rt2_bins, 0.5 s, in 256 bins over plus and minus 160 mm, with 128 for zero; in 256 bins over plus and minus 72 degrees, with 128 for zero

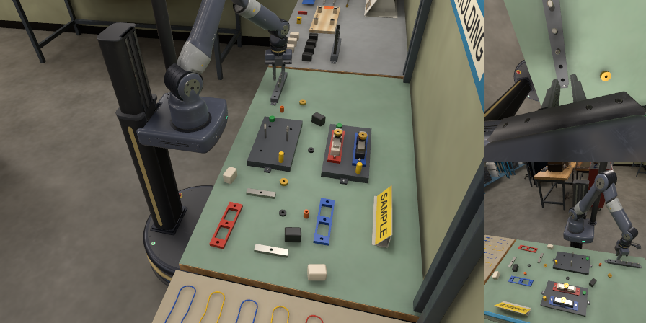R 339 355 942, 1 0 -100, 99 17 1, 24. Base. Camera 631 -1111 1816, -23 70 -67, 96 26 -6

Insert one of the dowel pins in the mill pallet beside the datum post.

0 120 164 103 128 128 128 200 128 128 128
